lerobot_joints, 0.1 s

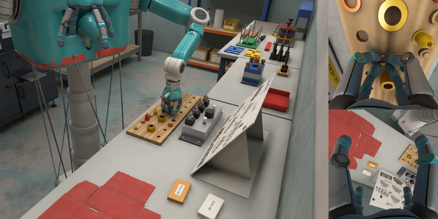R joints 96 60 -63 103 110 -103 -22, 416 -199 1242, 0 0 -100, 0 100 0, 126, tips 0 -73 123, 72 0 123, 0 72 123, -72 0 123. L joints 57 52 -90 109 -118 65 -43, 356 228 829, 0 0 -100, -48 -88 0, 11, tips 0 11 121, 13 0 122, 0 -13 122, -13 0 122. Torso joints 547. Base. Camera 1009 -571 1434, -57 65 -50, 73 68 6
{"right_j1.pos": 96.2, "right_j2.pos": 59.6, "right_j3.pos": -62.7, "right_j4.pos": 103.5, "right_j5.pos": 110.1, "right_j6.pos": -103.2, "right_j7.pos": -21.8, "right_grip.pos": 100, "right_thumb_x.pos": 0.0, "right_thumb_y.pos": -72.5, "right_thumb_z.pos": 123.2, "right_index_x.pos": 72.4, "right_index_y.pos": 0.0, "right_index_z.pos": 123.3, "right_middle_x.pos": 0.0, "right_middle_y.pos": 72.4, "right_middle_z.pos": 123.3, "right_ring_x.pos": -72.4, "right_ring_y.pos": 0.0, "right_ring_z.pos": 123.3, "left_j1.pos": 57.2, "left_j2.pos": 51.7, "left_j3.pos": -89.8, "left_j4.pos": 109.2, "left_j5.pos": -118.1, "left_j6.pos": 65.2, "left_j7.pos": -42.8, "left_grip.pos": 8, "left_thumb_x.pos": 0.0, "left_thumb_y.pos": 10.9, "left_thumb_z.pos": 121.1, "left_index_x.pos": 12.7, "left_index_y.pos": 0.0, "left_index_z.pos": 121.7, "left_middle_x.pos": 0.0, "left_middle_y.pos": -13.2, "left_middle_z.pos": 121.8, "left_ring_x.pos": -13.4, "left_ring_y.pos": 0.0, "left_ring_z.pos": 121.8, "t1.pos": 547.3, "forward.pos": 0.0, "left.pos": 0.0, "turn_left.pos": 0.0}

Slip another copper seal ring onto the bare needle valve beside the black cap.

{"right_j1.pos": 96.2, "right_j2.pos": 59.6, "right_j3.pos": -62.7, "right_j4.pos": 103.5, "right_j5.pos": 110.2, "right_j6.pos": -103.2, "right_j7.pos": -21.8, "right_grip.pos": 100, "right_thumb_x.pos": 0.0, "right_thumb_y.pos": -72.5, "right_thumb_z.pos": 123.2, "right_index_x.pos": 72.3, "right_index_y.pos": 0.0, "right_index_z.pos": 123.3, "right_middle_x.pos": 0.0, "right_middle_y.pos": 72.3, "right_middle_z.pos": 123.3, "right_ring_x.pos": -72.3, "right_ring_y.pos": 0.0, "right_ring_z.pos": 123.3, "left_j1.pos": 57.5, "left_j2.pos": 52.1, "left_j3.pos": -89.6, "left_j4.pos": 109.8, "left_j5.pos": -117.8, "left_j6.pos": 65.6, "left_j7.pos": -42.7, "left_grip.pos": 0, "left_thumb_x.pos": 0.0, "left_thumb_y.pos": 5.9, "left_thumb_z.pos": 118.1, "left_index_x.pos": 2.7, "left_index_y.pos": 0.0, "left_index_z.pos": 115.7, "left_middle_x.pos": 0.0, "left_middle_y.pos": -2.2, "left_middle_z.pos": 115.8, "left_ring_x.pos": -2.4, "left_ring_y.pos": 0.0, "left_ring_z.pos": 115.8, "t1.pos": 547.3, "forward.pos": -0.1, "left.pos": 0.0, "turn_left.pos": 0.0}
